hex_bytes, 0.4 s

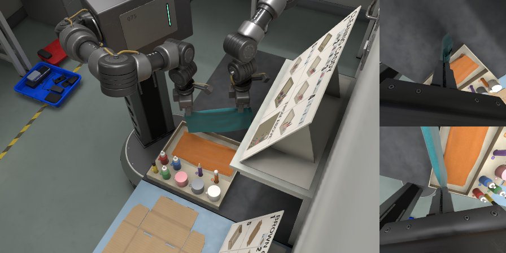R -91 1080 882, 0 100 0, 1 0 -100, 2. L 102 1080 885, 0 100 0, 2 0 -100, 3. Base. Camera 1253, -6 80 60, 100 8 0

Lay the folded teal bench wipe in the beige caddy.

800800800800800800FBA80A7F2803800800800FFF8008006A9
